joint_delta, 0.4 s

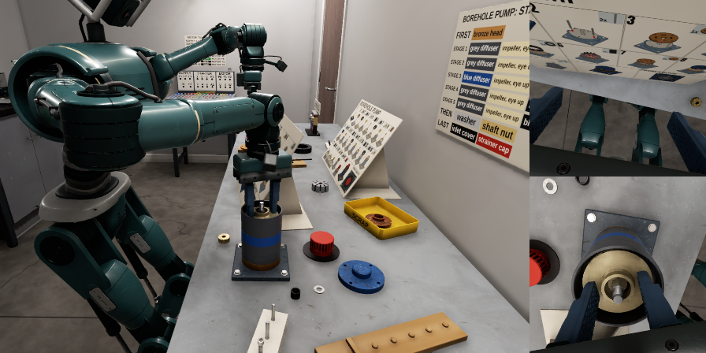R joints 90 56 -93 110 -91 87 -57, 431 -241 141, -1 0 -100, -93 -37 1, 41. L joints 116 33 -99 107 -67 90 -108, 404 101 280, 0 0 -100, 0 -100 0, 110. Torso joints 411. Base. Camera 425 -850 457, 2 93 -37, 100 -1 1

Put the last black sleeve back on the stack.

R526501506501523521499500 L498501497503497496501500 T503 B500500500
